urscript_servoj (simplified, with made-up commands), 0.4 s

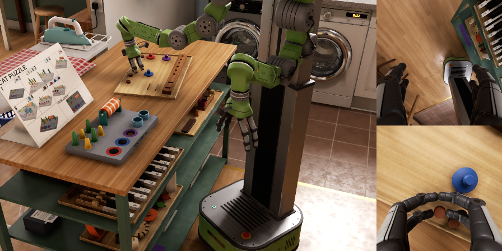R joints 62 21 25 52 121 135 -8, 270 -640 18, -20 6 -98, 29 96 0, 0, tips 18 -8 131, 18 5 131, -18 20 131, -18 -19 131. L joints 18 -33 94 57 75 -164 146, 424 308 176, 0 0 -100, 0 -100 0, 126, tips 18 74 147, 18 -74 147, -18 -74 147, -18 74 147. Torso joints 779. Base. Camera 1307 1260 1016, -49 -69 -53, -82 58 1
right: servoj([1.0906, 0.3743, 0.4290, 0.9101, 2.1081, 2.3565, -0.1398])
right: rq_move(255)
right: set_thumb([0.018, -0.008, 0.131])
right: set_index([0.018, 0.005, 0.131])
right: set_middle([-0.018, 0.020, 0.131])
right: set_ring([-0.018, -0.019, 0.131])
left: servoj([0.3157, -0.5713, 1.6459, 0.9879, 1.3005, -2.8674, 2.5558])
left: rq_move(0)
left: set_thumb([0.018, 0.074, 0.147])
left: set_index([0.018, -0.074, 0.147])
left: set_middle([-0.018, -0.074, 0.147])
left: set_ring([-0.018, 0.074, 0.147])
set_torso([0.779])
set_base([0.000, 0.000, 0.0000])

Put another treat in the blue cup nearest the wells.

right: servoj([1.0919, 0.3594, 0.4824, 0.9068, 2.0575, 2.4247, -0.1950])
right: set_thumb([0.018, -0.008, 0.130])
right: set_index([0.018, 0.001, 0.129])
right: set_middle([-0.018, 0.017, 0.130])
right: set_ring([-0.018, -0.015, 0.129])
set_base([0.000, 0.000, 0.0001])
